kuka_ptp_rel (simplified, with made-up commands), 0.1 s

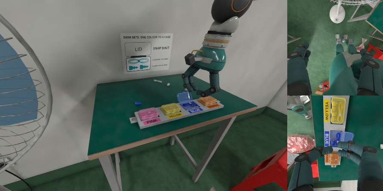R joints 86 115 -107 136 79 -52 61, 266 -412 70, 8 2 -100, 94 -34 7, 10, tips 0 -14 130, 12 13 131, -12 13 131. L joints 153 79 -109 138 -49 76 -15, 258 169 318, 0 0 -100, 0 -100 0, 126, tips 0 75 145, 12 -74 147, -12 -74 147. Torso joints 472. Base. Head -45 31. Camera 171 -64 246, 61 -61 -51, -71 -71 0

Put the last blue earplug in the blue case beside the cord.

R: PTP_REL {A1 0.65, A2 -3.91, A3 1.40, A4 -1.41, A5 0.74, A6 -0.61, A7 4.81}
R: GRIP(9.8)
L: PTP_REL {A1 0.09, A2 0.06, A3 0.04, A4 0.11, A5 0.05, A6 0.01, A7 0.09}
